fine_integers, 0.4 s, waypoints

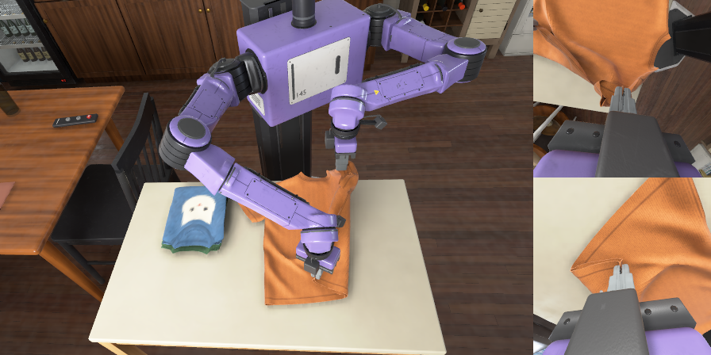R 522 -255 26, 0 0 -100, -84 -54 0, 2. L 348 -68 167, 0 0 -100, -87 50 0, 3. Base. Camera 856 -489 894, -60 24 -76, 46 88 -9
52160,-25467,2626,-27571,15024,-29,232,34762,-6758,16677,15775,-27158,-25,291,0,0,0

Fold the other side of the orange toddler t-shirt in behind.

53457,-25157,4368,-27570,15031,-30,12,34737,-6740,16695,15786,-27160,-20,44,0,0,3
